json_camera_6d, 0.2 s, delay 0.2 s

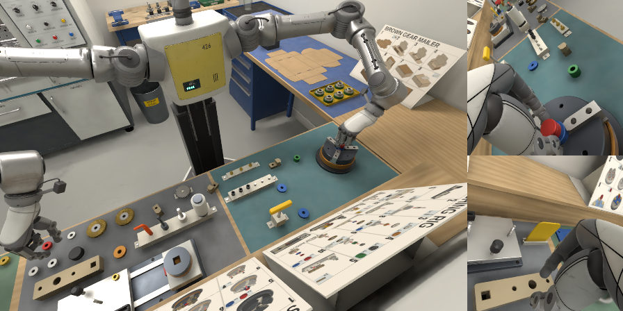R -495 245 575, 7 66 75, -28 73 -62, 10, tips 16 33 135, 17 71 136, 7 47 81, -11 43 71. L 435 -49 847, 6 67 74, 90 -35 24, 9, tips 16 -34 134, 16 -70 136, 7 -48 72, -11 -45 63. Camera 732, -6 -66 -75
{"right": {"position": [-0.495, 0.245, 0.575], "rotation": [0.957, 0.168, -0.237, -0.282, 0.734, -0.618], "gripper": 0.010, "thumb": [0.016, 0.033, 0.135], "index": [0.017, 0.071, 0.136], "middle": [0.007, 0.047, 0.081], "ring": [-0.011, 0.043, 0.071]}, "left": {"position": [0.435, -0.049, 0.847], "rotation": [-0.426, -0.654, 0.625, 0.903, -0.354, 0.244], "gripper": 0.009, "thumb": [0.016, -0.034, 0.134], "index": [0.016, -0.070, 0.136], "middle": [0.007, -0.048, 0.072], "ring": [-0.011, -0.045, 0.063]}}

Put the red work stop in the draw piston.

{"right": {"position": [-0.495, 0.245, 0.575], "rotation": [0.957, 0.168, -0.237, -0.282, 0.734, -0.617], "gripper": 0.011, "thumb": [0.016, 0.033, 0.135], "index": [0.017, 0.072, 0.136], "middle": [0.007, 0.047, 0.081], "ring": [-0.011, 0.043, 0.071]}, "left": {"position": [0.435, -0.049, 0.848], "rotation": [-0.426, -0.654, 0.625, 0.903, -0.354, 0.244], "gripper": 0.011, "thumb": [0.016, -0.032, 0.134], "index": [0.016, -0.072, 0.136], "middle": [0.006, -0.048, 0.072], "ring": [-0.011, -0.045, 0.063]}}
